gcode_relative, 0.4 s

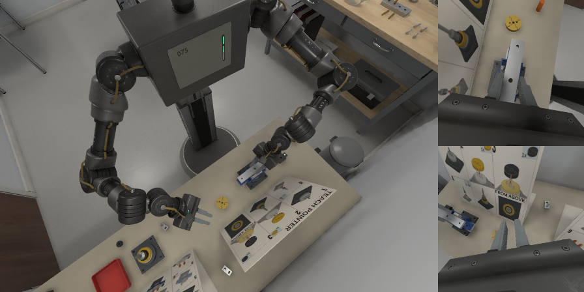R 539 -252 1048, 53 47 -71, 66 -75 0, 17. L 454 38 955, 4 -50 -87, -100 -9 0, 31. Base. Camera 617 -207 1837, -36 17 -92, 52 86 -4

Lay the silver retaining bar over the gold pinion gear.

T2 G91 G1 X0.0 Y-0.6 Z-1.1 A0.0 B-0.1 C-0.5 S0.0
